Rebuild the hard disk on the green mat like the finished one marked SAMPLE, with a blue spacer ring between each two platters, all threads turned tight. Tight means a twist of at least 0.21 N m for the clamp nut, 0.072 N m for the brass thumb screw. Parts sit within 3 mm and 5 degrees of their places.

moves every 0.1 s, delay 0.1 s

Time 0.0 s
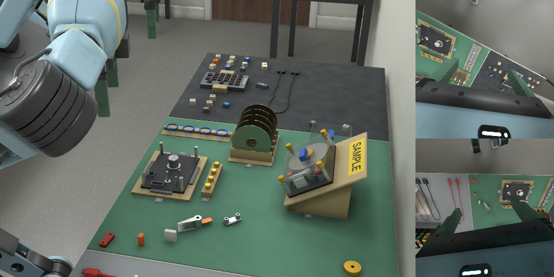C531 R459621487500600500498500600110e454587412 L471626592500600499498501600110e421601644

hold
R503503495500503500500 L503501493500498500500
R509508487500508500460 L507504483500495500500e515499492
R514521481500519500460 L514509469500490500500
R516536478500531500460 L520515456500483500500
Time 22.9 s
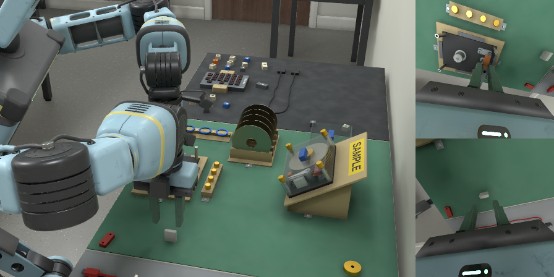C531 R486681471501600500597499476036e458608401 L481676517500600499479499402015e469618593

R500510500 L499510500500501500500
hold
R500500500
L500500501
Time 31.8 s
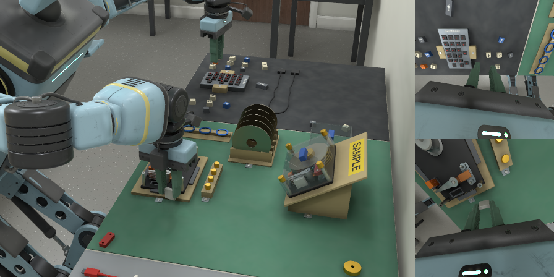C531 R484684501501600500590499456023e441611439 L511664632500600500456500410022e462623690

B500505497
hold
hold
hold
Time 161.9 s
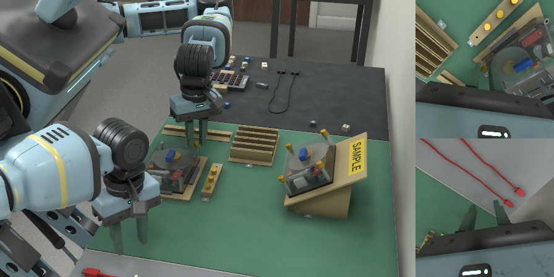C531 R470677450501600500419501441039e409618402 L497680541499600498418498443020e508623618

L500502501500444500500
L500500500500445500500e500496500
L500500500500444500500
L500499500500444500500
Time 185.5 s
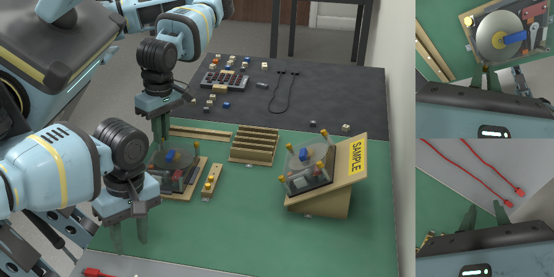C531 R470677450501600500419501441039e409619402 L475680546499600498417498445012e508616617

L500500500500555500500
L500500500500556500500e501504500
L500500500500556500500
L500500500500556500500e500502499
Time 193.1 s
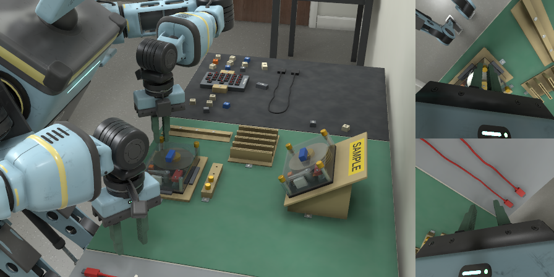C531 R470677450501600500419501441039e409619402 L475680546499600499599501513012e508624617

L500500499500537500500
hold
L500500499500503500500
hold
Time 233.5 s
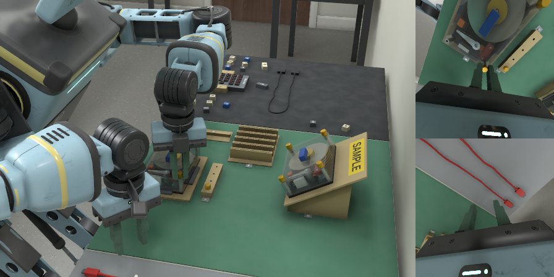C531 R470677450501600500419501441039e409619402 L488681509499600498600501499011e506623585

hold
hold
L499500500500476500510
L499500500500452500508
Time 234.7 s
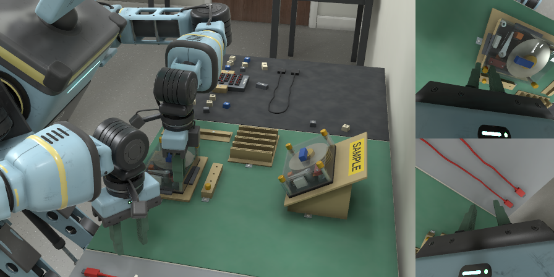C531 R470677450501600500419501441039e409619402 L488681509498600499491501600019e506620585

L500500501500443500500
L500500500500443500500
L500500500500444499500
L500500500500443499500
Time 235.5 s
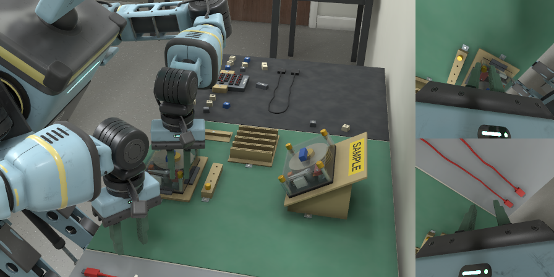C531 R470677450501600500419501441039e409619402 L487681509498600499403498475019e505616584

L501500500500444499500
L500500500500452499481
L500500500500490500500e499495500
L499500500500533501500
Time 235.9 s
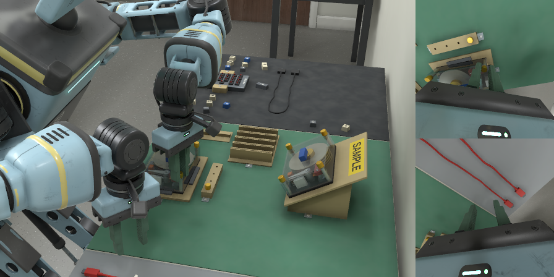C531 R470677450501600500419501441039e409619402 L488681509499600498444498417012e505613584

L499500500500552500500
L499500499500556500500
L499500499500557501500
L499500499500556501500
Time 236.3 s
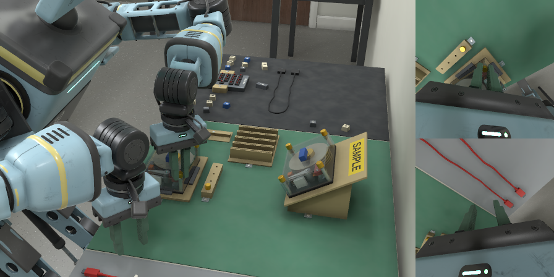C531 R470677450501600500419501441039e409619402 L488681509499600499402498479012e505616585

L499500499500556501500e501504501
L499500499500556501500
L499500499500556500500
L499500499500557500500
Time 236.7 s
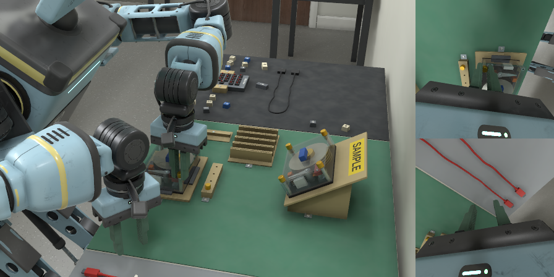C531 R470677450501600500419501441039e409619402 L488681509499600499419500559012e506619585

L499500499500556501500
L499500499500556501500e500502499
L499500499500556501500
L499500499500557500500
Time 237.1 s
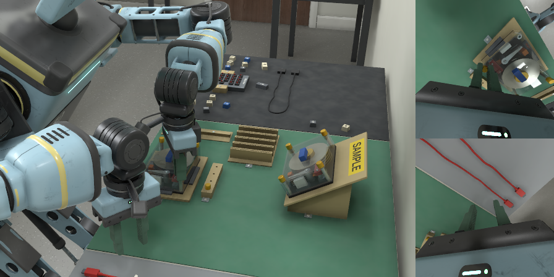C531 R470677450501600500419501441039e409619402 L488681509499600499490501600012e506620585

L499500499500557500500
L499500499500556500500
L499500499500556501500
L499500499500553501500e500501500
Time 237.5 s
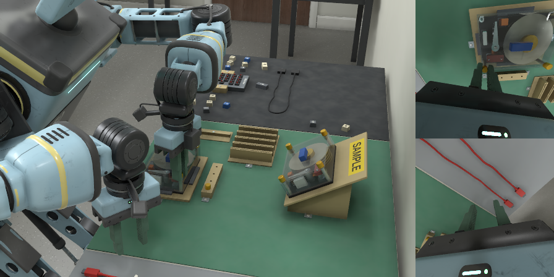C531 R470677450501600500419501441039e409619402 L488681509499600499568502573012e506623585

L499500499500533500500
L499500499500512500500
L499500499500503500500
hold
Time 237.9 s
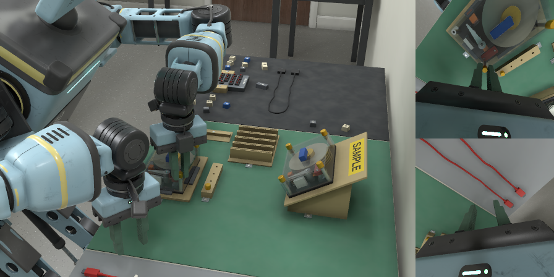C531 R470677450501600500419501441039e409619402 L488681509499600499591502541012e506622585

L499500499500504500500
L499500499500524500500
L499500499500542500500
L498500499500532500500
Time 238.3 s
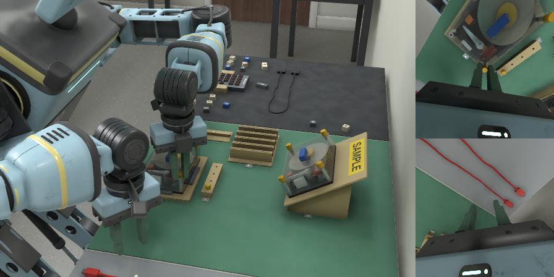C531 R470677450501600500419501441039e409619402 L488681509499600499598501518012e506623585

hold
L499500499500503501500
hold
hold
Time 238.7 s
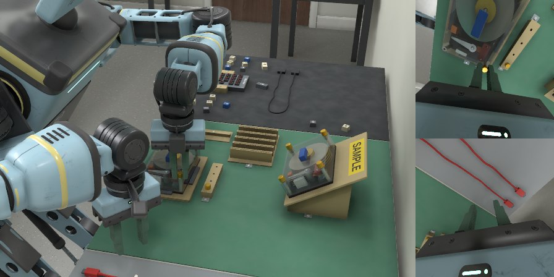C531 R470677450501600500419501441039e409619402 L488681509499600499600501498012e506623585

L499500500500500500510
L499500500500500500508
hold
hold
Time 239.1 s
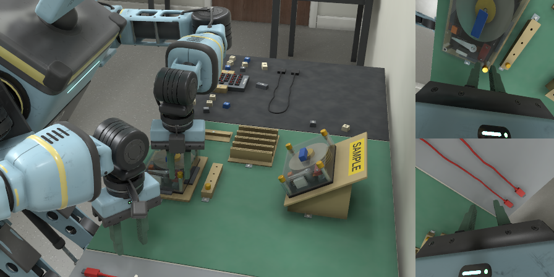C531 R470677450501600500419501441039e409619402 L488681509499600499600501498020e506623585

hold
hold
L500493500499497500500
L501486500499493500503
L504486500500479500500
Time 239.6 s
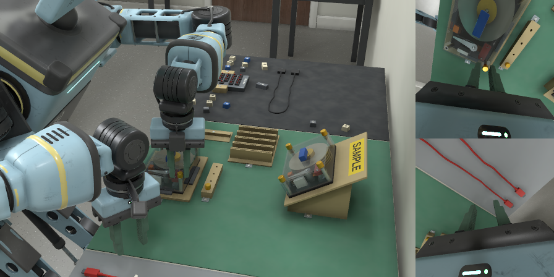C531 R470677450501600500419501441039e409619402 L488678509499600498600501503023e506622585

L508491500500465500500
L510496501500457500500
L510499501500453500500e500493503
L509501501500452500500
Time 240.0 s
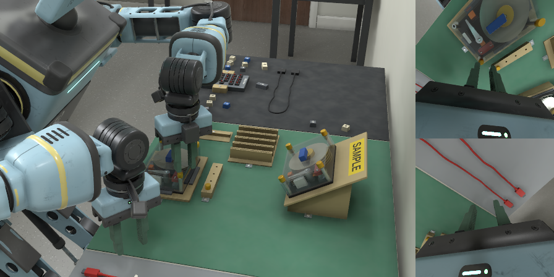C531 R470677450501600500419501441039e409619402 L492675509499600498579502561023e506619586

L509501500500453500500
L509502500500452500500
L509502501500452500500
L509502501500452500500
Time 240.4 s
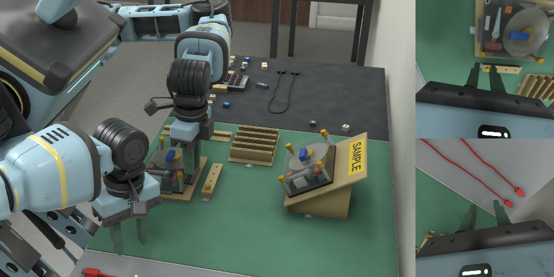C531 R470677450501600500419501441039e409619402 L496676509498600499519502598023e506618587

L508503501500452500500e500496502
L508503500500452500500e500496503
L509503500500452500500e500497502
L508505501500453500500e500497501
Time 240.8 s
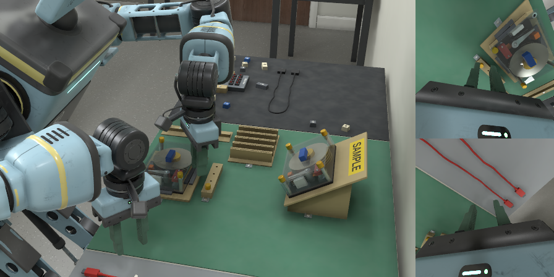C531 R470677450501600500419501441039e409619402 L499677510498600499448500586023e506617587

L508506501500453500500e500498501
L508507501500456500500e501500501
L507508500500461499500e500502501
L504510500500473499500
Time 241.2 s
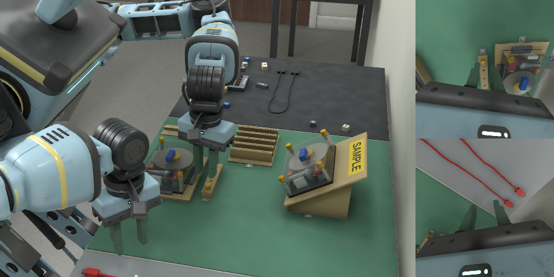C531 R470677450501600500419501441039e409619402 L503681510498600499406499535023e506617588

L501510500500485500500
L500506500
L500501500499499500500
L500500500
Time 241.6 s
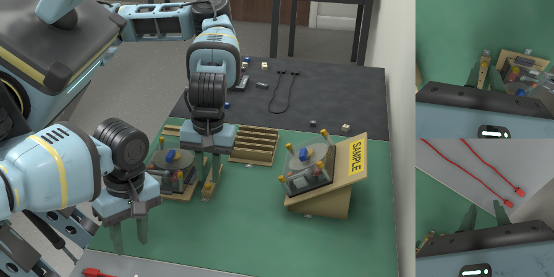C531 R470677450501600500419501441039e409619402 L503683510498600498403499522023e506618588

L500500500500500500500
L500501500
L500506499
L500511499
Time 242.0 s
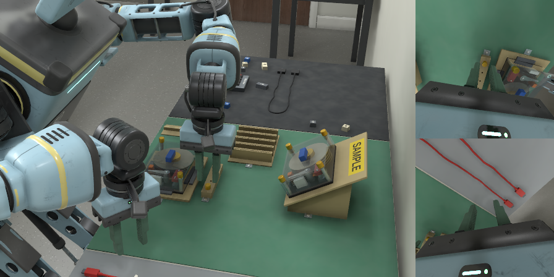C531 R470677450501600500419501441039e409619402 L503684510498600498402499522023e506619588

L500513500
L500511500
L500506500
L500502500
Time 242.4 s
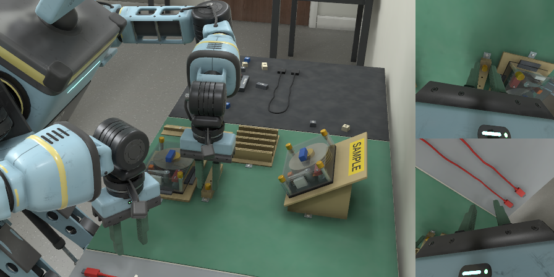C531 R470677450501600500419501441039e409619402 L503689510498600498403499522023e507621587

hold
L500500500500500499478
hold
hold
hold
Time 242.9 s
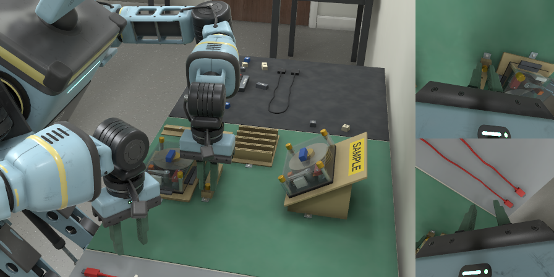C531 R470677450501600500419501441039e409619402 L503689510499600498402500522012e507621587

hold
hold
L500491500
L499481500500498500500
L494475501500486500500
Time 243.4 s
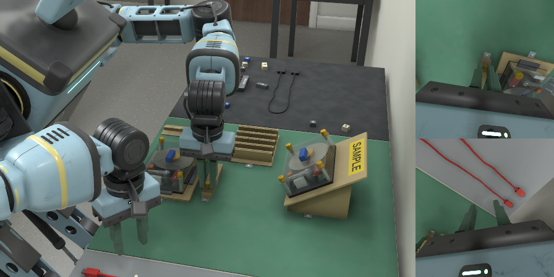C531 R470677450501600500419501441039e409619402 L503685510499600498402500521012e506619587

L487474502500471501500
L482477503500461501500
L478482503501455500500e496480501
L476486503501453500500e495479500
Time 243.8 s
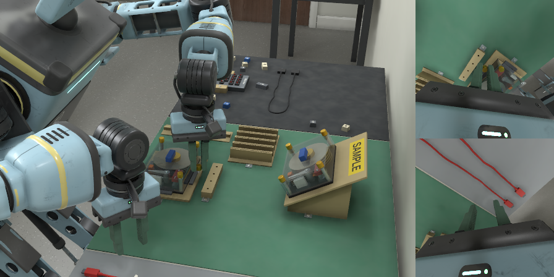C531 R470677450501600500419501441039e409619402 L496675511499600498406498467012e505611588

L476488503500453500500e495481500
L477491503500453500500e495484498
L477493503500452501500e495485498
L477494503500452501500e494484498
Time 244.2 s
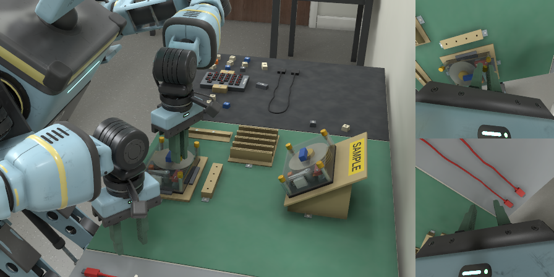C531 R470677450501600500419501441039e409619402 L485670512499600498451498413012e503604588

L476495503500452500500e492481497
L474497504500453500500
L473500504500454500500
L473505504500456500500
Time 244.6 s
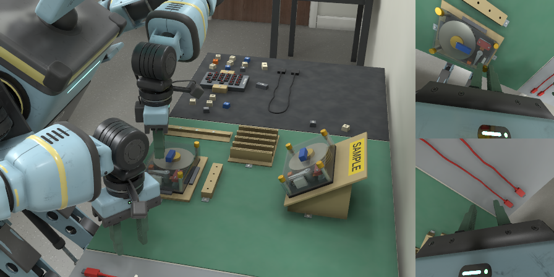C531 R470677450501600500419501441039e409619402 L474669513499600498520498402012e499596586

L476511503500462500500
L485515502500474501500
L494515501500486501500
L499510500
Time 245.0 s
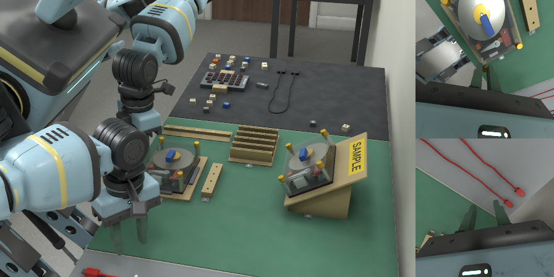C531 R470677450501600500419501441039e409619402 L466675514498600498557500418012e497594582

hold
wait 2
L500500500
L500502500
L500503500
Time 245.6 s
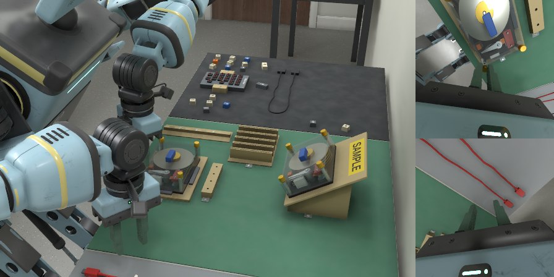C531 R470677450501600500419501441039e409619402 L466676514498600498558500418012e497594582

L500504500
L500505500
L500506500
L500506500
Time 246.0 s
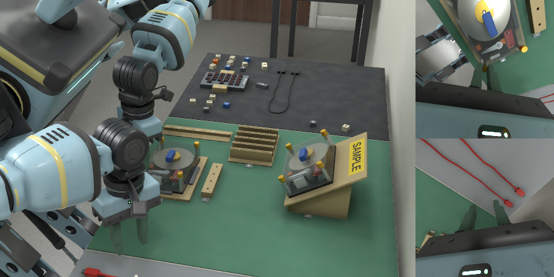C531 R470677450501600500419501441039e409619402 L466678514498600498558500418012e498595581

L500505500
L500504500
hold
hold
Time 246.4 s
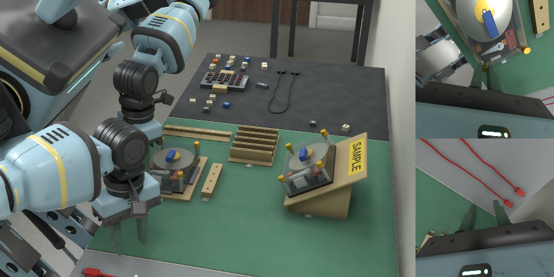C531 R470677450501600500419501441039e409619402 L466679514498600498558500418012e498596581

L500501500500524500500
L500501500500548500500
L499501500500557500500e506512502
L499502500500558500500
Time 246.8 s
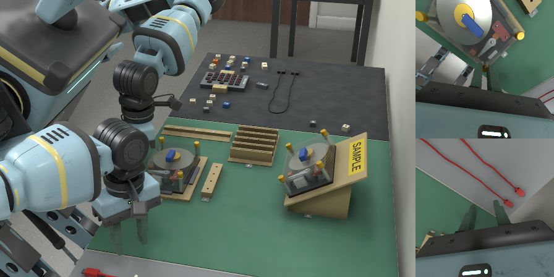C531 R470677450501600500419501441039e409619402 L466679514498600498505498400012e500600581

L499502500500558500500
L499502500500557500500
L499502500500557500500e504511501
L499502500500558500500
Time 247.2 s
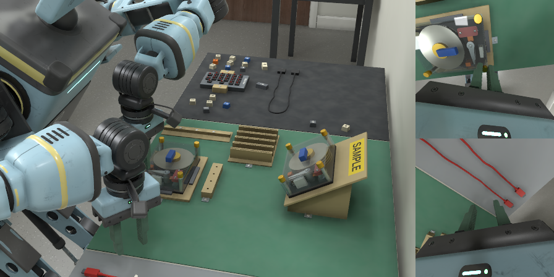C531 R470677450501600500419501441039e409619402 L466679514499600498427498432012e502605582

L499502500500558501500
L499502500500557501500e503511500
L499502500500558500500
L499502500500557500500
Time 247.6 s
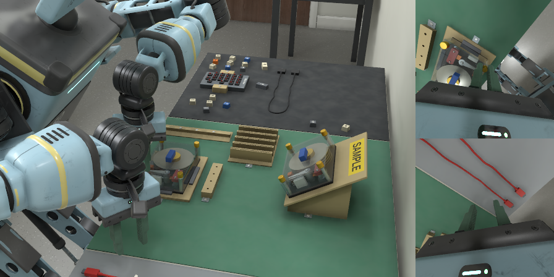C531 R470677450501600500419501441039e409619402 L466679514498600498401499511012e503609582

L499502500501558500500
L499502500501558500500e502507500
L499502500500558501500
L499502500500557501500
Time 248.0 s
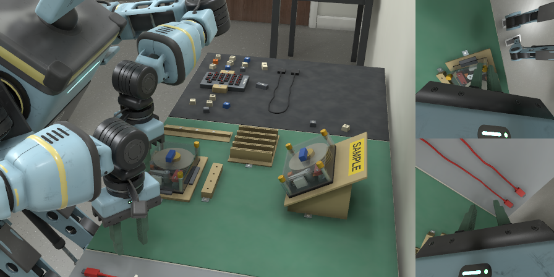C531 R470677450501600500419501441039e409619402 L466679514498600498444501583012e504613582

L499502500501558500500
L499502500501558500500e501507499
L499502500500558501500
L499502500500557501500e501507500
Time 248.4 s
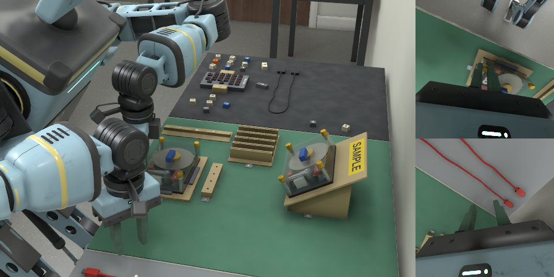C531 R470677450501600500419501441039e409619402 L466679514499600498527502596012e505617582

L499502500500558500500
L499502500500558500500
L499502499501558500500e500504498
L499502499501558500500
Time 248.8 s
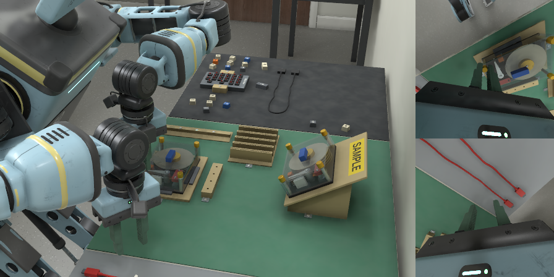C531 R470677450501600500419501441039e409619402 L467679514499600498591502541012e505619582

L499502499500557501500
L499502499500554501500
L499502499500534500500
L498502499500512500500
